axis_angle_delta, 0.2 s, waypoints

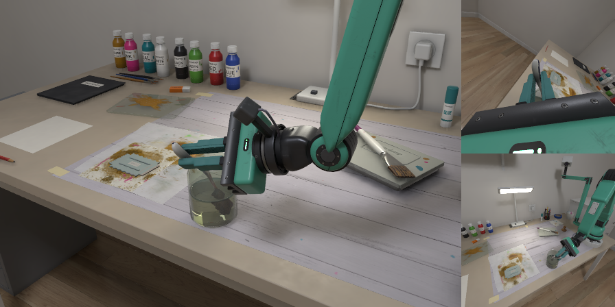R 476 79 134, 96 16 -24, 28 -71 65, 13. Camera 80 557 448, 50 -74 -45, -84 -54 -3

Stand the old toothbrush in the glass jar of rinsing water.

position: 0.0 0.0 0.0; gripper: 4.0
